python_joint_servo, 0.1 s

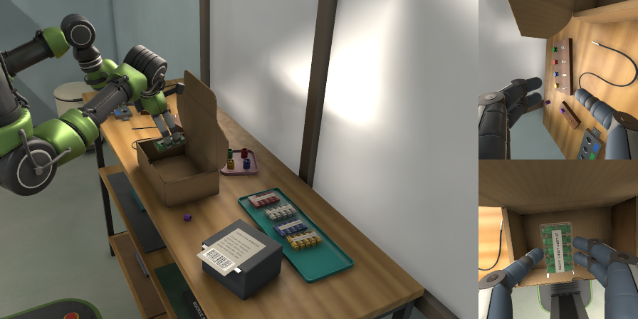R joints -30 0 109 25 -77 116, 467 26 111, 28 -5 -96, -1 -100 5, 38, tips 0 -28 145, 12 27 147, -12 27 146. L joints 0 -21 132 0 -97 0, 454 221 161, 81 0 -59, -59 0 -81, 44, tips 0 32 145, 12 -30 146, -12 -30 146. Torso joints 667. Base. Camera 117 -989 682, 42 75 -51, 88 -47 3
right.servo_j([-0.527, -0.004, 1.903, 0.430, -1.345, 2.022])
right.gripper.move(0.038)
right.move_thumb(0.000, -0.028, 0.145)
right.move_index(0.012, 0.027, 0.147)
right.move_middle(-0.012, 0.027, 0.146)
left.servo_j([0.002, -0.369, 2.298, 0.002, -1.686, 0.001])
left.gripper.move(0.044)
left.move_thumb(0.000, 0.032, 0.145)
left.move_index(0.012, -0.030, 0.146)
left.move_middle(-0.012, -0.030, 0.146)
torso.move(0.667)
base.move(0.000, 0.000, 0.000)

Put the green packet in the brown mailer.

right.servo_j([-0.525, -0.004, 1.890, 0.432, -1.334, 2.014])
right.gripper.move(0.023)
right.move_thumb(0.000, -0.022, 0.144)
right.move_index(0.012, 0.023, 0.146)
right.move_middle(-0.012, 0.023, 0.146)
left.gripper.move(0.045)
left.move_index(0.012, -0.030, 0.147)
left.move_middle(-0.012, -0.030, 0.147)
